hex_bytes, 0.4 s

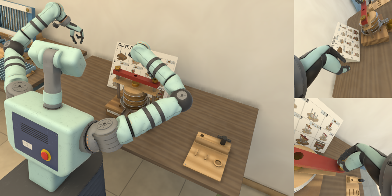R 64 659 996, -1 100 0, 81 1 59, 1, tips 17 36 101, 18 42 103, 7 56 106. L -365 603 1249, -1 100 -1, -98 -1 -22, 6, tips 13 -26 104, 13 -53 105, 6 -36 62. Base. Camera 1720, 3 62 78, 100 -5 0

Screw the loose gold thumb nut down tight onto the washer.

7E67FA703800800800FFF80681E7F27F47D77F77F97D97F381A7FE7F1800800800EA48008008008008008008008008008027FF7FD
